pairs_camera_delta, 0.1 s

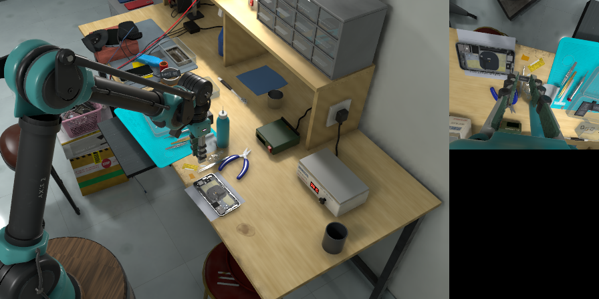R -80 13 1404, 0 69 73, -51 -62 59, 25. Camera 1107, 0 -69 -72

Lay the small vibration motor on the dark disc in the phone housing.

position x=+26 y=+35 z=-27 rotation rx=-0.5 ry=-1.5 rz=-1.7 grip=-5
